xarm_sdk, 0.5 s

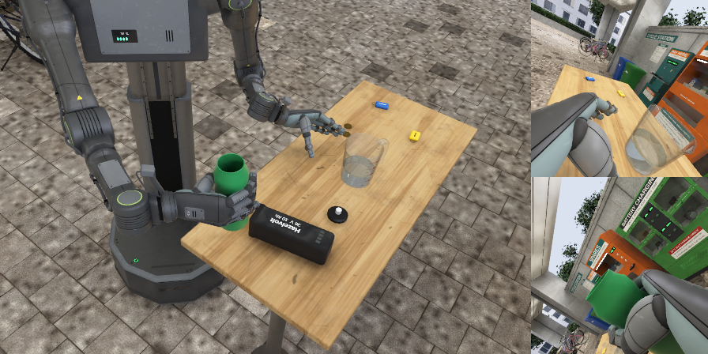R 665 233 344, -71 71 0, 71 71 0, 20, tips 18 34 145, 25 76 147, 5 67 148, -15 74 143, -33 104 129. L 288 555 96, 65 58 -50, 67 -74 1, 114, tips 6 24 141, 26 -133 145, 5 -141 146, -16 -139 140, -36 -131 117. Camera 1357 141 1042, -69 14 -71, 14 99 6
right.set_servo_cartesian([665.0, 233.3, 343.7, -127.5, -89.7, 82.4])
right.set_gripper_position(147)
right.move_thumb(18.0, 33.9, 145.4)
right.move_index(24.7, 75.5, 147.5)
right.move_middle(5.0, 67.2, 147.7)
right.move_ring(-15.0, 74.1, 143.1)
right.move_little(-32.5, 103.8, 129.3)
left.set_servo_cartesian([287.7, 555.5, 96.2, 179.2, -60.0, 42.6])
left.set_gripper_position(850)
left.move_thumb(5.5, 23.6, 140.9)
left.move_index(25.9, -133.4, 144.6)
left.move_middle(4.6, -141.4, 146.5)
left.move_ring(-16.2, -139.2, 140.0)
left.move_little(-36.5, -130.6, 117.5)

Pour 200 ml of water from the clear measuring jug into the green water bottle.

right.set_servo_cartesian([665.1, 232.9, 343.8, -134.2, -89.7, 89.1])
right.set_gripper_position(35)
right.move_thumb(19.0, 70.3, 133.1)
right.move_index(24.4, 63.2, 144.3)
right.move_middle(5.6, 58.9, 144.3)
right.move_ring(-14.8, 68.7, 141.8)
right.move_little(-32.7, 102.8, 129.5)
left.set_servo_cartesian([281.3, 562.5, 99.0, 180.8, -61.9, 42.5])
left.move_index(26.1, -138.2, 141.9)
left.move_ring(-15.9, -138.9, 140.5)
left.move_little(-36.4, -130.8, 117.7)
